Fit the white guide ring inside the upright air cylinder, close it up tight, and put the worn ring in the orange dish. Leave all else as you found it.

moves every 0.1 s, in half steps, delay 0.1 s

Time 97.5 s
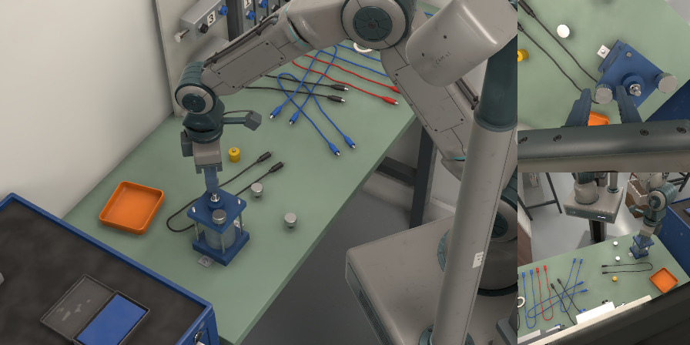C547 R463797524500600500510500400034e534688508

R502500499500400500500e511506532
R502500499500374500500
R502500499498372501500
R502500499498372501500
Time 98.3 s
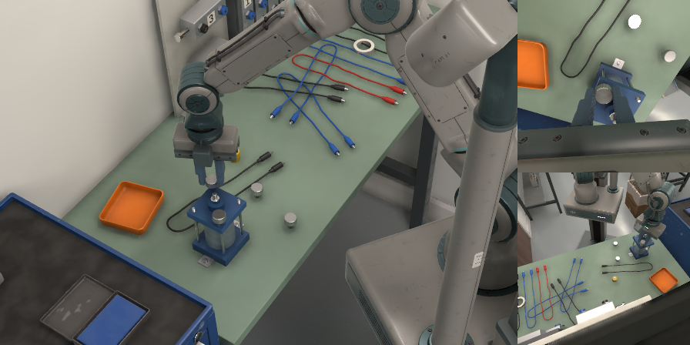C547 R463796524500600501600500509023e538692522

R502500499498372501500
R502500499498372501500e513524545
R500500500498372501500
R500500500498372501500
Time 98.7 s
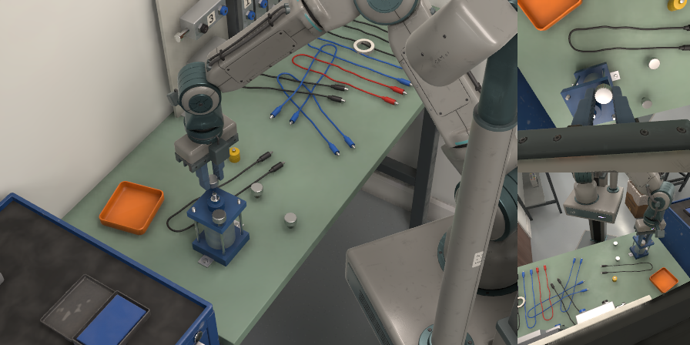C547 R463796524500600500556500583023e540696531

R500500500498372501500e509530547
R500500500498372501500
R502500499498372501500
R502500499497372499500e508538545
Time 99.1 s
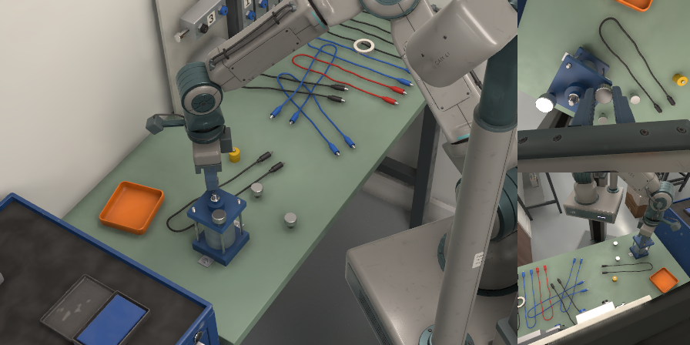C547 R463796524500600501470499595023e542702539

R502500499497372499500
R502500499497372499500
R502500499498372501500e505544542
R502500499498372501500
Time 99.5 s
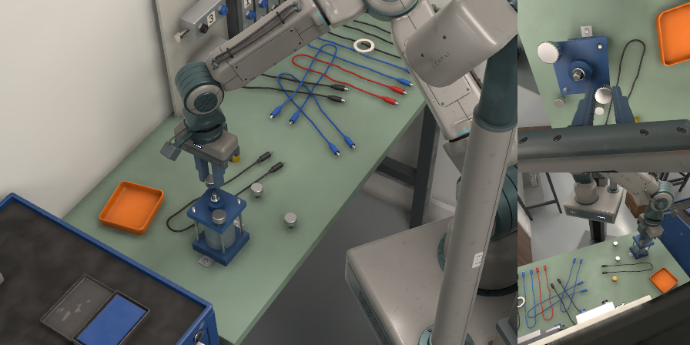C547 R463796524500600500407500536023e543710547

R500500500498372501500
R500500500500372500500e499544531
R500500500500372500500
R500500500498372501500
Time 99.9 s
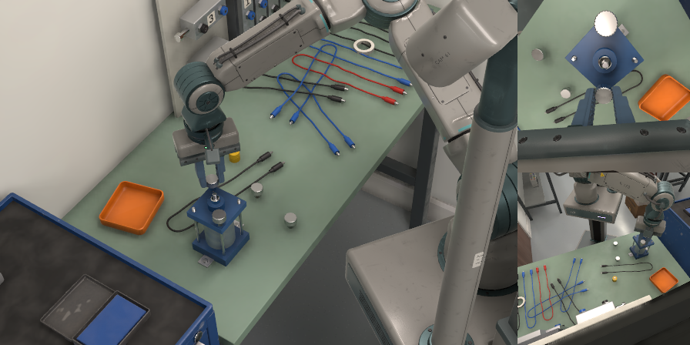C547 R463796524500600500413500450023e543718554

R502500499498380501500e500542524
R500500500500420500500
hold
hold
